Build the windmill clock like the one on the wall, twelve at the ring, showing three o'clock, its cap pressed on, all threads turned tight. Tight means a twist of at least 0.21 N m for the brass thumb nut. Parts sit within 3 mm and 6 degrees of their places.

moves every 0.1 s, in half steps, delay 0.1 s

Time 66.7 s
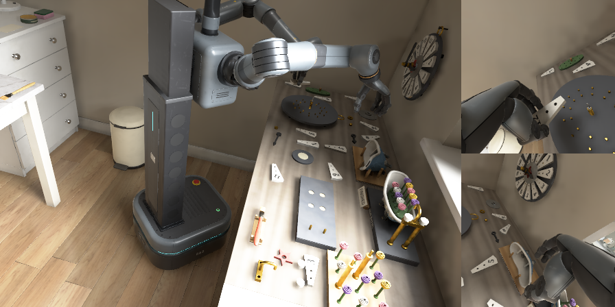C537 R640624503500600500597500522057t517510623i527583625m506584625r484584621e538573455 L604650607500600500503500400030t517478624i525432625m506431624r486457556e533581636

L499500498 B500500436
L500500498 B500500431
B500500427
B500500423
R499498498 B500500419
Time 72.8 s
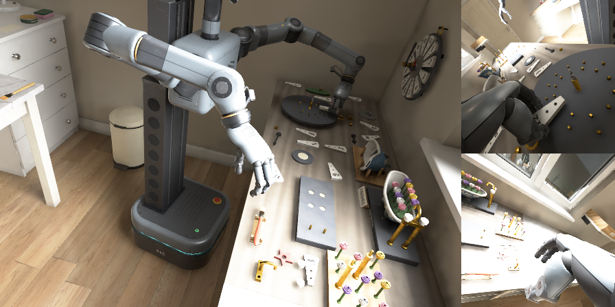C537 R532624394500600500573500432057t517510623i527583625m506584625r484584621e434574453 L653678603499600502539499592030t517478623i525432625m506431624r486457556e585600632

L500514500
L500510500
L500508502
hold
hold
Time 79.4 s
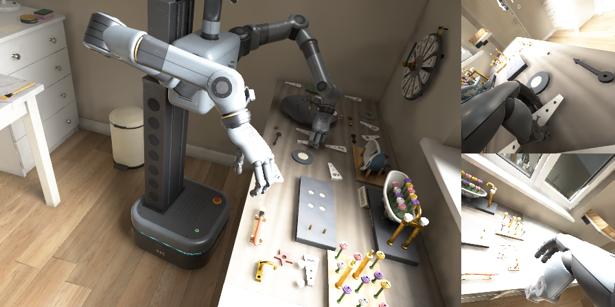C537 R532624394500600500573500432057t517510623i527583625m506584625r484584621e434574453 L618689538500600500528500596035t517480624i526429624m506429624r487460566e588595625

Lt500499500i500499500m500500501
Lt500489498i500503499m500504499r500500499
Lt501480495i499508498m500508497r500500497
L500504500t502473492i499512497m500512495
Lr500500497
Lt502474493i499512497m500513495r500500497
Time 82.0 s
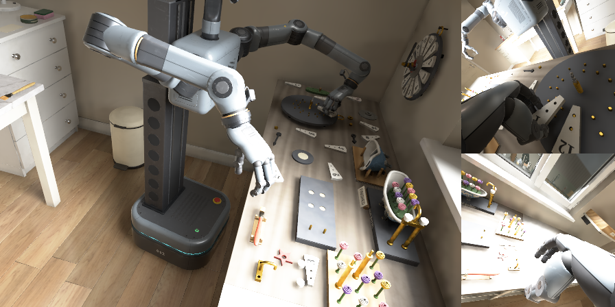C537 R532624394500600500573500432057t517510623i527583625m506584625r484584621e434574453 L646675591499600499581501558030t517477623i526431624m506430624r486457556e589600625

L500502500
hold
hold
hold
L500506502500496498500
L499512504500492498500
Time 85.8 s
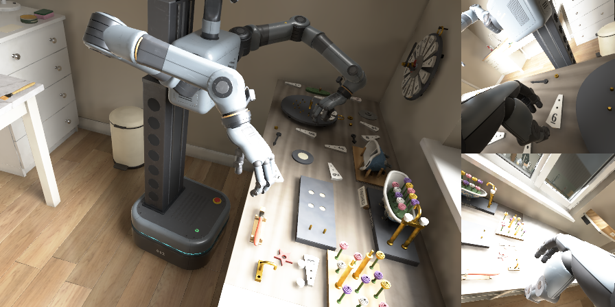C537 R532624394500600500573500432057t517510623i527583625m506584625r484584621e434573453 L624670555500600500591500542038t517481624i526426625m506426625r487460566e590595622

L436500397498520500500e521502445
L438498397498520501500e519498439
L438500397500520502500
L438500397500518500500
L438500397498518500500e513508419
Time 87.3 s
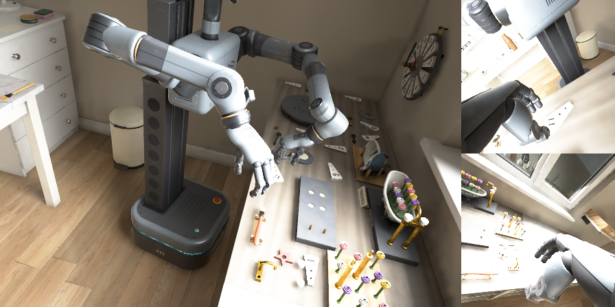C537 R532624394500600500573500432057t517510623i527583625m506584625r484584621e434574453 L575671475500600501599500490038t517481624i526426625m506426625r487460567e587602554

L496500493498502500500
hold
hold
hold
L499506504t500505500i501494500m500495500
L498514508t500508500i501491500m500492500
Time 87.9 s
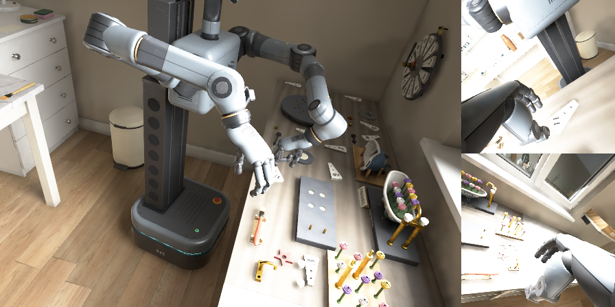C537 R532624394500600500573500432057t517510623i527583625m506584625r484584621e434574453 L574671473500600500599500488039t517481624i526426625m506426625r487460567e585603551

L497524512
L497534514
L497540514500498500500i500499500
L494540515e506510508
L495540513
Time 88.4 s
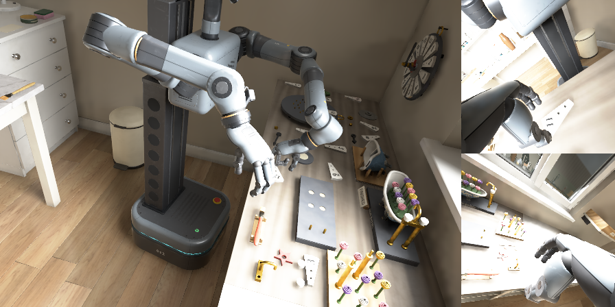C537 R532624394500600500573500432057t517510623i527583625m506584625r484584621e434574453 L573679476500600500599500489054t517489624i527417625m506418625r487460567e587606553

L496540509
L499538506
L501532502
L500522500
L498510500
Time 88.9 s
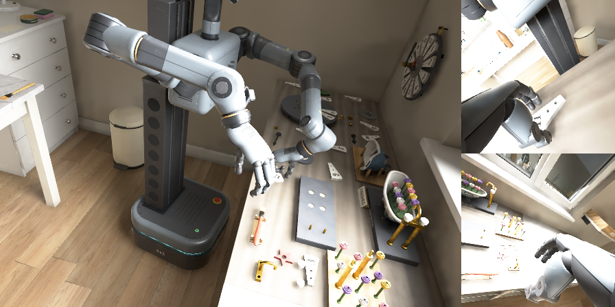C537 R532624394500600500573500432057t517510623i527583625m506584625r484584621e434574453 L573689478500600500599500489055t517489624i527417625m506418625r487460567e587611553

hold
L500508500m500499500
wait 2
L500502500t500495500i500505500m500505500
L500496500
hold
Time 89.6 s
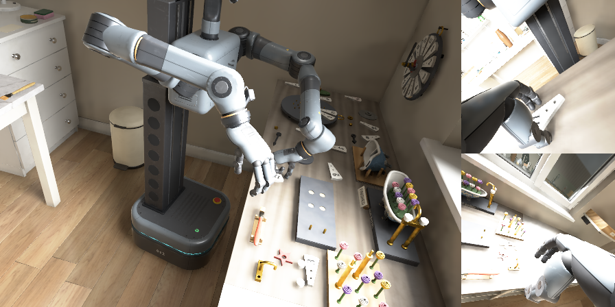C537 R532624394500600500573500432057t517510623i527583625m506584625r484584621e434574453 L572689478500600500599500489054t517489624i527418625m506419624r487460567e587611553

Lt500496500i500505500m500505500
Lt500496500i500505500m500505500
Lt500496500i500505500m500505500
L500502500t500496500i500505500m500505500
L500504500t500496500i500504500m500504500
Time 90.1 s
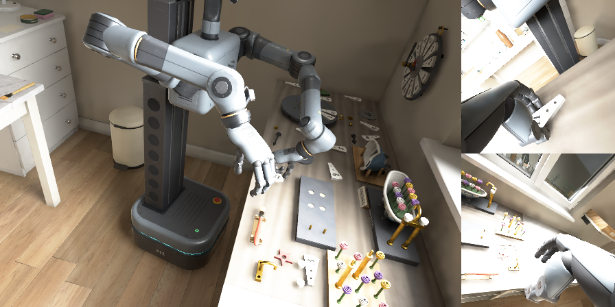C537 R532624394500600500573500432057t517510623i527583625m506584625r484584621e434574453 L572688478500600500599500489038t517482624i526427624m506427624r487460567e587611553

L500506500t500496500i500504500m500505500
L500506500t500499500i500500501m500501500e499496498
Lt500489498i500504499m500504498r500500499
Lt501479495i499508498m500508497r500500497
Lt502473493i499512497m500512496
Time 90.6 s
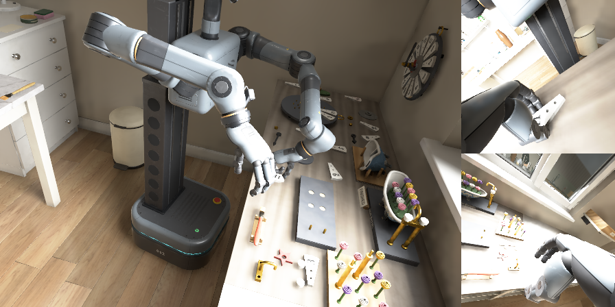C537 R532624394500600500573500432057t517510623i527583625m506584625r484584621e434573453 L572689478500600500599500489034t517480624i526430625m506430624r487460566e587610553

Lr500500497
L500504502t502474493i499513497m500514496r500500497
Lr500500497
Lr500500497
hold
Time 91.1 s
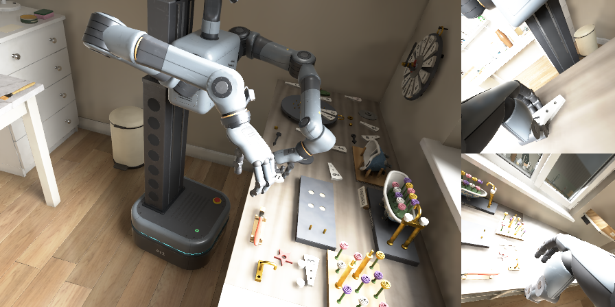C537 R532624394500600500573500432057t517510623i527583625m506584625r484584621e434573453 L572689478500600500599500489031t517479623i525431625m506431625r487460561e587610553

Lm500513495r500499497
L500504500
hold
L500498500r500499499
L503490503500498500500
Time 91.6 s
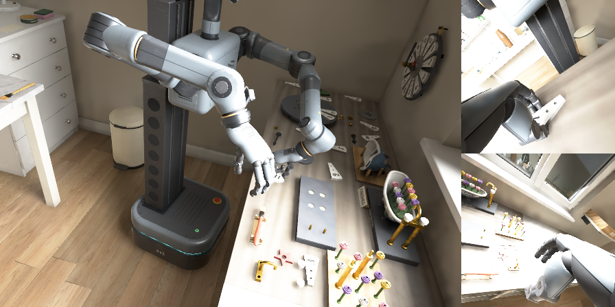C537 R532624394500600500573500432057t517510623i527583625m506584625r484584621e434573453 L572689478500600500599500489031t517479624i525432625m506431625r487459557e587610553

L513466515500494500500
L525444533500488500500
L546432558500478500500e534448576
L564434579500468500500e534442600
L574456587500464502500e528458609
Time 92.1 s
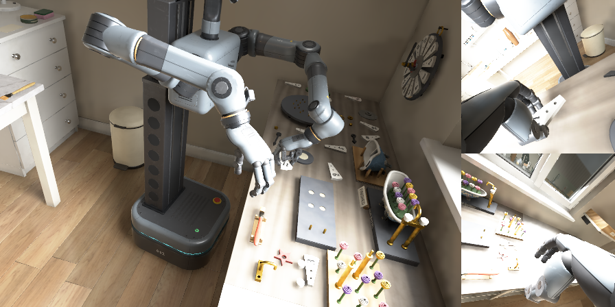C537 R532624394500600500573500432057t517510623i527583625m506584625r484584621e434573453 L580676487501600500600499502031t516479624i525432625m506431625r487458557e592603563

L575480590500464502500e520480607
L575494592502464500500t504473492r500499499e511488601
L575498592502464500500e503488593
L575500592502464500500e495490589
L575500592500464500500e490492584
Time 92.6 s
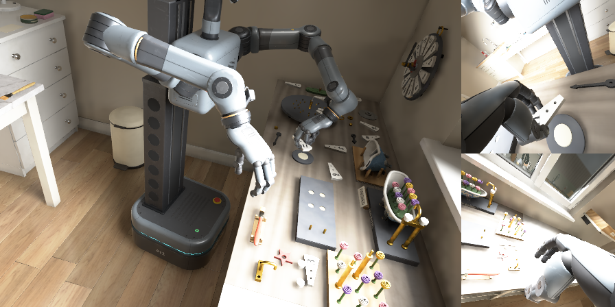C537 R532624394500600500573500432057t517510623i527583625m506584625r484584621e434573453 L603672515500600500592500540030t517478623i525431625m506431625r486457556e597595598

L575502590500464500500e486494577
L575500590502464500500e483496570
L575500590502464500500e480498565
L573500591500464500500e480500559
L568500594500464500500e476500558
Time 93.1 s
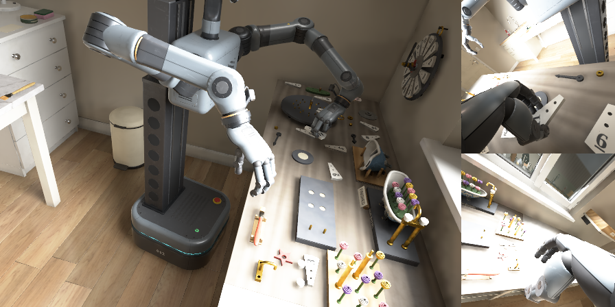C537 R532624394500600500573500432057t517510623i527583625m506584625r484584621e434573453 L621672537500600500575500566030t517478623i525431625m506431625r486457556e593594614

L561500599500464500500e472496557
L551498605500464500500e468494558
L542500609502464500500e463496559
L538500610502464499500e462494555
L535500611500464498500e461494550
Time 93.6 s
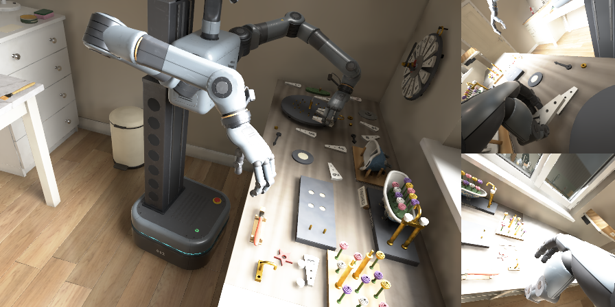C537 R532624394500600500573500432057t517510623i527583625m506584625r484584621e434574453 L636672565500600500548500588030t517478623i525431625m506431625r486457556e585594630

L535500611500464500500e463498545
L535500611500464500500e467500537
L535500611500464500500e472500530
L535500611502464500500e476502525
L533500611502464500500e483502519
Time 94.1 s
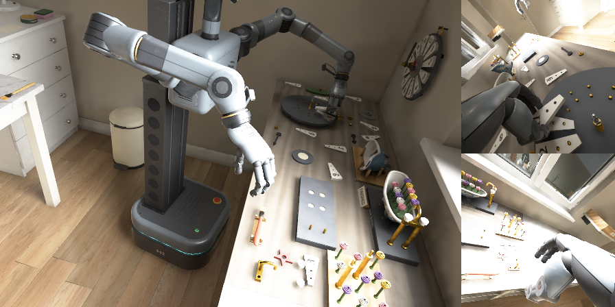C537 R532624394500600500573500432057t517510623i527583625m506584625r484584621e434573453 L647672598500600500512500599030t517478623i525431625m506431625r486457556e574593643

L531504604500466500500
L526510580500474500500
L518518554500484500500
L509516525500492498500
L503510507
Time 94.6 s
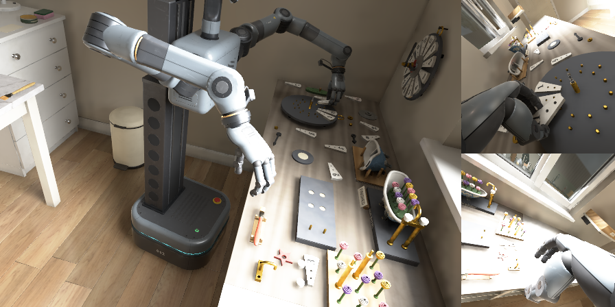C537 R532624394500600500573500432057t517510623i527583625m506584625r484584621e434573453 L653675617500600500491500600030t517478623i525431625m506431625r486457556e573595645

L500504500
hold
hold
L500500500
L500500500
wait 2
L501506496500500502500
L500514492
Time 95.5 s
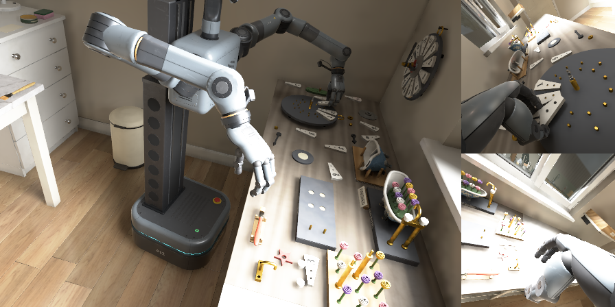C537 R532624394500600500573500432057t517510623i527583625m506584625r484584621e434573453 L653676617500600500491500600030t517478623i525431625m506431625r486457556e573595645

L499518494500500502500t502474493
L500518498
L500514500
L500510498
hold
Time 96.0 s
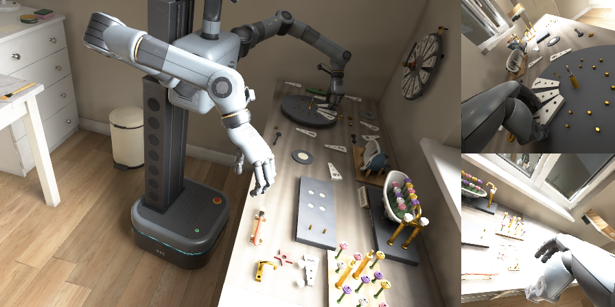C537 R532624394500600500573500432057t517510623i527583625m506584625r484584621e434573453 L653680616499600500491500600031t517478624i525431625m506431625r486457556e575597643

L500502500
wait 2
Ri500501500
Rt500498501i500504501m500501500r500498500
Rt500491501i501509501m500507501r501485495
Rt500483500i502516500m500515501r503463477
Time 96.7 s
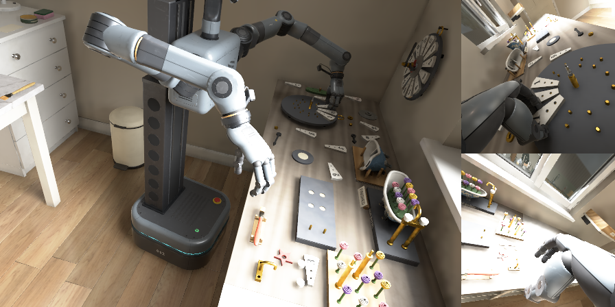C537 R532624394500600500573500432060t516508624i527586625m506584625r484583621e434573453 L653681616499600500491500600031t517478624i525431625m506431625r486457556e575597643

Rt500481498i502515499m500520500r503461459
Rm500516499r501475457
Ri501506498
Rr500498489
Rr500500494
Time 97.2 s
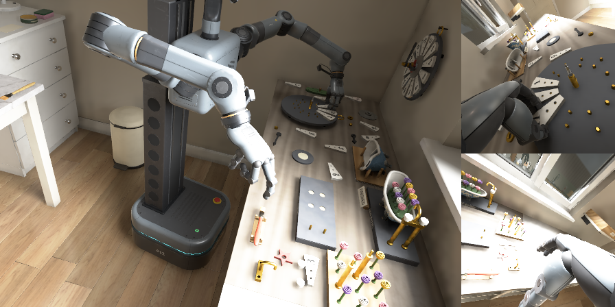C537 R532624394500600500573500432096t516488622i529603624m506607625r487540572e434573453 L653681616499600500491500600031t517478624i525431625m506431625r486457556e575597643

R501500502t501502501i500499501m500497500 Lt502480495i499509497m500510496
R508500508500498500500t500507502i499494500m500492500r500501497 Lt501493499i500503499m500504499
R522500520500494500500t500511502i499489500m500488500 Lt500501500i500499500m500499500
R546502542500486500500t500511501i499489500m500489500 Lt500501500i500499500m500499500
R568506561500480500500t500511500i499490500m500488500 Lt500501500i500498500m500498500
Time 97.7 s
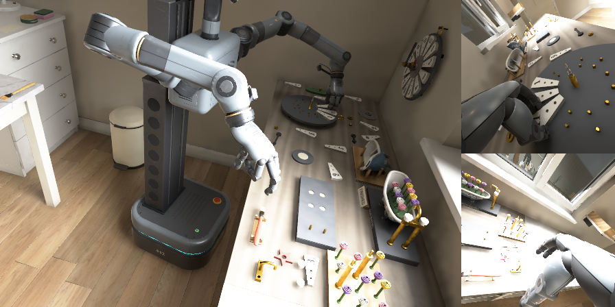C537 R535624397500600500575500434082t517496624i528593625m506597625r487540567e434574452 L653681616499600500491500600034t517481624i526430625m506430625r486457556e575597643

R581510575500476500500t500509500i499491500m500488500 L500498500t500502500i500498500m500498500
R588514580500476500500t500509500i500497500m500494500 Lt500504500i500496500m500496500
R588516580500474500500t500503500i500497500m500495500 L500494500t500503500r500500501
R587520582500474498500t500502500 L500488500t500500499r500501505
R588526580500474498500t500502500 L498470500t500498500
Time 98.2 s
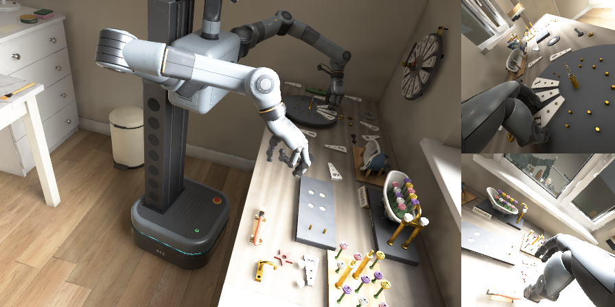C537 R560628420499600500590500455059t517508624i527584625m506584625r487541567e447579436 L653679616499600500491500600042t517484624i526426625m506425625r487458558e575597644

R588530580502474499500 L498452500r500501505
R586534580502474500500 L500436500r500501505
R588538580500476500500t500504499i500497499m500496499r500500499 L500430500500500498500r500501505
R587542582500474498500t500500499i500499500m500499500r500499500e606570459 L500446500
R587544582500474498500t500504500i500498500m500498500e607564474 L500470500r500501502
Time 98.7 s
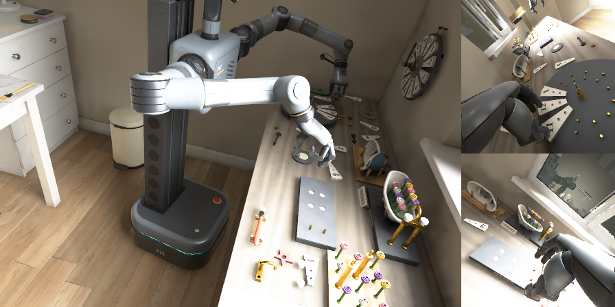C537 R582636440499600500597501476053t517512624i527581625m506581624r487541567e468593422 L653665616500600500491500600040t517482624i526425625m506425625r487459565e571593646

R589550585500474498500t500499500i500501500m500502500e612564487 L500488500
R587556582500474498500 L500496500e501492496
R586560582500474500500r500501500 Le503494497
R586562582500474500500
R587572582500474498500
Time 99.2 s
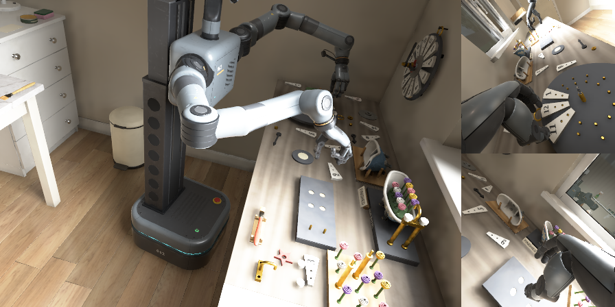C537 R606650463499600500600501500055t517511623i527582625m506583624r487540567e498610420 L653662616500600500491500600040t517482624i526425625m506425625r487460567e570591646

R588576580500474498500
R583576577499476498500
R572566568499478498500
R550544549500484498500
R531520526500492498500
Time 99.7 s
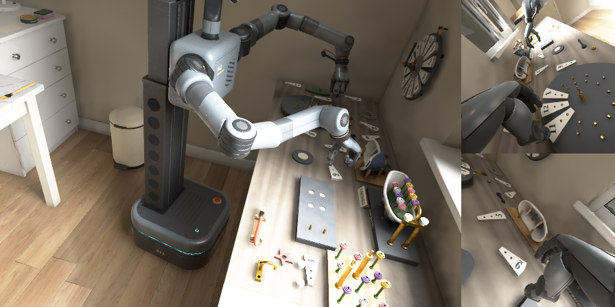C537 R629669484499600500597501524055t517511623i527582625m506583624r487541567e526624434 L653663616500600500491500600040t517482624i526425625m506425625r487460567e570591646

R513508507
R502502500500498498500
hold
hold
hold
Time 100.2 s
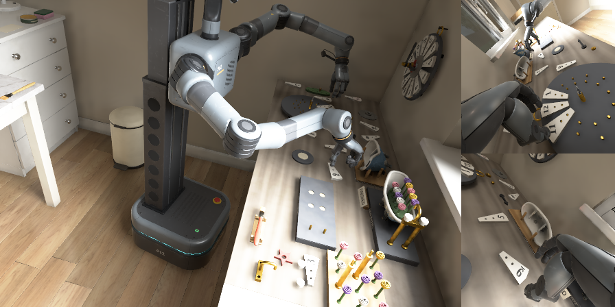C537 R630670485500600500597500525055t517511623i527582625m506583624r487541567e527625435 L653662616500600500491500600040t517482624i526425625m506425625r487460567e570591646

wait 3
L500500500
hold
hold
R501510502
R502522509
R505542515e508514510
R507556522
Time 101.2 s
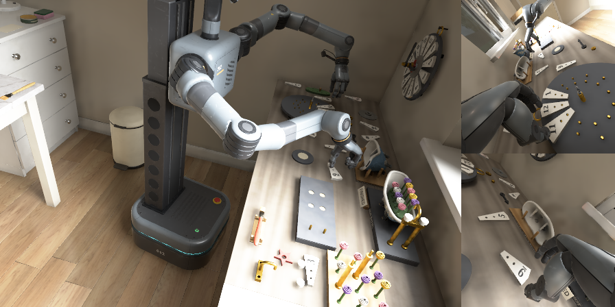C537 R631674486500600500597500525055t517511623i527582625m506583624r487541567e528626436 L653662616500600500491500600040t517482624i526425625m506425625r487460567e570591646

R506558520500502500500
R505554515
R503544507
R500534502
R498522500
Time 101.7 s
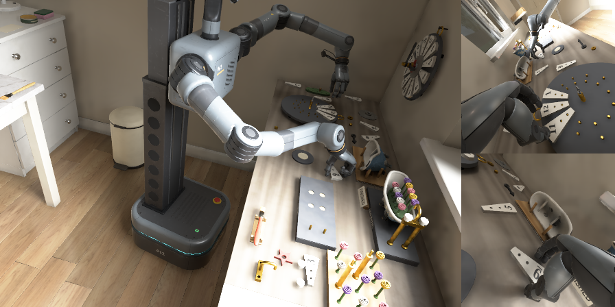C537 R632687490500600500597500524054t517511623i527581624m506583624r487541567e530632440 L653662616500600500491500600040t517482624i526425625m506425625r487460567e570591646

R496522499
Ri500501500
hold
Ri500502501
Rm500500501
Rt500502501i500499501m500498501
R498516500t500507500i500497500m500497500r500500499
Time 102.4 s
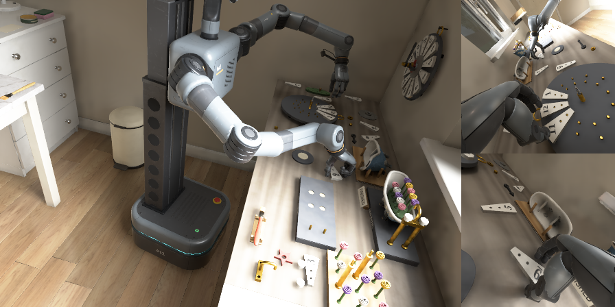C537 R632687490501600500597499524054t517511623i527581625m506583625r487541567e530633440 L652662616500600500491500600040t517482624i526425625m506425625r487460567e570591646

R502510500t501515499i499493499m500494499r500500497
R504504501t501521497i499490499m500491498
R504500501t501516498m500493499r500500497
R502504499t500507499i499494500m500495500r500500497
R500512498t500497501i500497500m500498501r500500497
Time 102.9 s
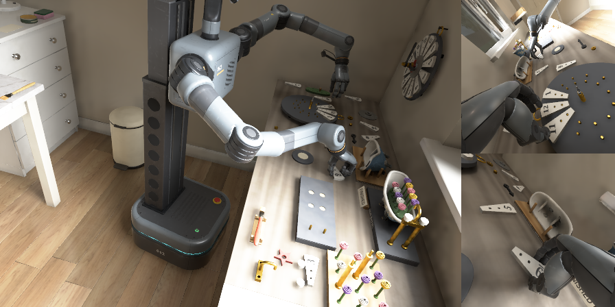C537 R633687491500600500597500524034t517525622i526575624m506576624r487541564e530633441 L653663616500600500491500600040t517482624i526425625m506425625r487460567e570592646

R500516498t500494501i500501500m500500501r500500497
R499522498m500501500r500501500
Rr500500502
hold
Rr500499503
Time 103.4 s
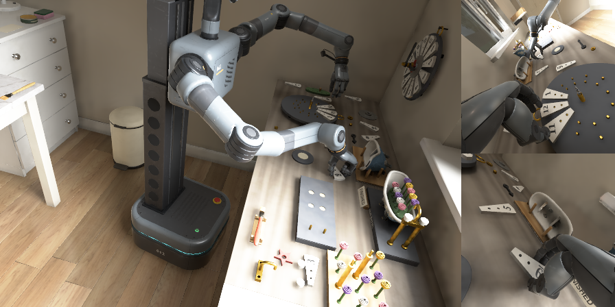C537 R634687491501600500597499524035t517523623i526574624m506576624r487541562e531633441 L652662616500600500491500600040t517482624i526425625m506425625r487460567e570591646

hold
Rt500497500i500501500
R499518498t500499500i500501500r500500499
R502512499
R504506499t500499500i500502500m500502500
R508500500t500498500i500503500m500503500
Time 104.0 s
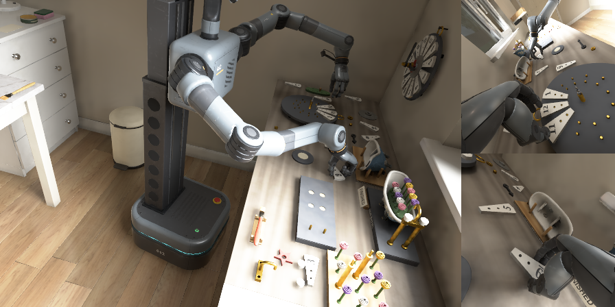C537 R634687491500600500597500524036t517522623i526573624m506575624r487540564e531633441 L653662616500600500491500600040t517482624i526425625m506425625r487460567e570591646

R508500500t500498500i500504500m500504500
R506502501
R502506500i500503501
R500512500i500503501m500502501
R500516500
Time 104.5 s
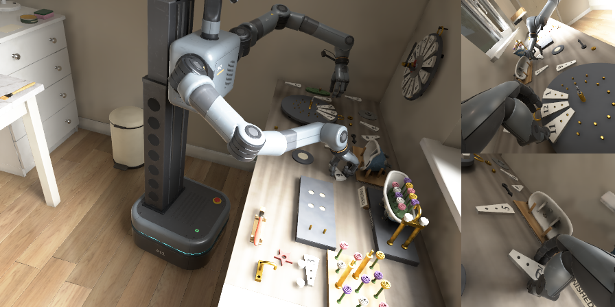C537 R635687491500600500597500524041t517520623i526575624m506579624r487540563e532633442 L653662616500600500491500600040t517482624i526425625m506425625r487460567e570591646

R500520500i500504501
hold
Rt500500501i500505501
R498522500
Ri501506501
R498520500
R496516499t501500500i501506500
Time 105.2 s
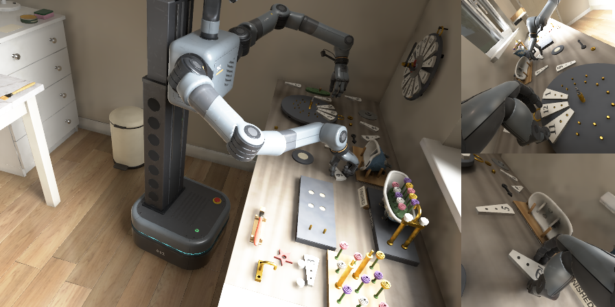C537 R635687491501600500597499524041t517520623i526575624m506579624r487540563e532633442 L652662616500600500491500600040t517482624i526425625m506425625r487460567e570591646

R494510499e495498495
R492504498t501499500i501506500e494494492
R490500498t501498500m500499500e494494492
R492504498t500499500i500500501m500498500
R494512499i500496500
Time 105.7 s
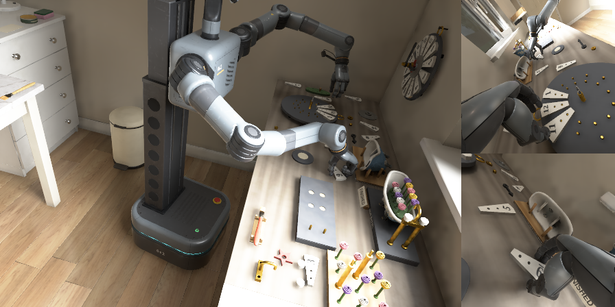C537 R634687491500600500597500524045t518519623i527582624m506581624r487540563e531632441 L653662616500600500491500600040t517482624i526425625m506425625r487460567e570591646

R497516497i500495500m500498500 L500500498
R497522497i499494499
Rt499500500i499493499
hold
Ri500496500
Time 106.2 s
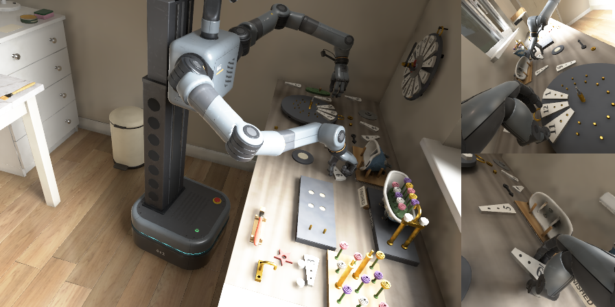C537 R634687491501600500597499524042t517520623i526575624m506580624r487540563e531633441 L653662616500600500491500600040t517482624i526425625m506425625r487460567e570591646

hold
Ri500499500
R499520498 L502502500
R499510498i500501500m500498500
R499496498
R499472498
R499444498t500499500i500501500
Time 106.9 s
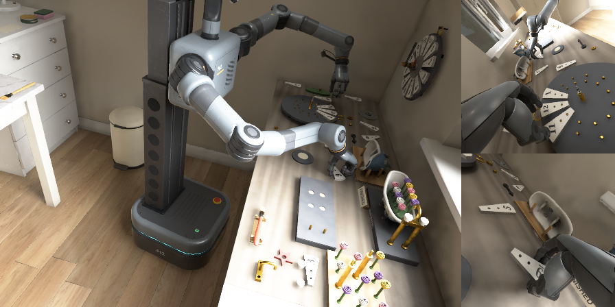C537 R634685491500600500597500524041t517519623i526575624m506578624r487540563e531632441 L653663616500600500491500600040t517482624i526425625m506425625r487460567e570591646

R500430500t500497500i500502500r500500501
R500434502t500497501i500502501r500500502
R500450500t500497501r500500503
R500468500
R500484500
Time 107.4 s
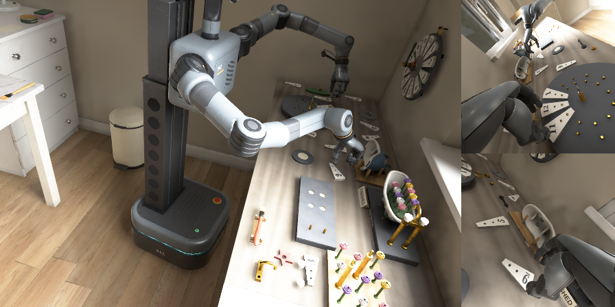C537 R634671491500600500597500524045t517516624i526577625m506578624r487540566e531626439 L653663616500600500491500600040t517482624i526425625m506425625r487460567e570591646

hold
Ri500501500
hold
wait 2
R500512500500498500500t500497500i500502500m500503501e502498500
R502526500500494500500t500496500i500504500m500505501
